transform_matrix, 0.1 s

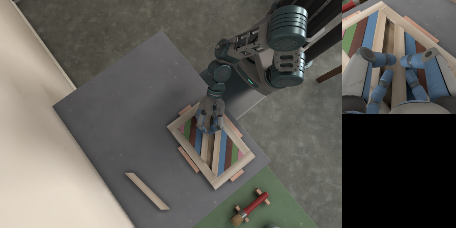R 489 141 905, 54 54 -64, 20 -83 -53, 30, tips 0 -20 154, 16 0 153, 0 29 157, -28 0 157. Base. Camera 682 138 1878, -11 -14 -98, -79 61 0
matrix: 0.817 0.202 0.540 0.489 -0.153 -0.827 0.542 0.141 0.556 -0.525 -0.644 0.905; gripper: 0.030; thumb: 0.000 -0.020 0.154; index: 0.016 0.000 0.153; middle: 0.000 0.029 0.157; ring: -0.028 0.000 0.157
base: 0.000 0.000 0.000

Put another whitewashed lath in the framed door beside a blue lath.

matrix: 0.817 0.202 0.541 0.489 -0.154 -0.827 0.541 0.142 0.556 -0.525 -0.644 0.908; gripper: 0.045; thumb: 0.000 -0.036 0.158; index: 0.035 0.000 0.158; middle: 0.000 0.035 0.158; ring: -0.036 0.000 0.158
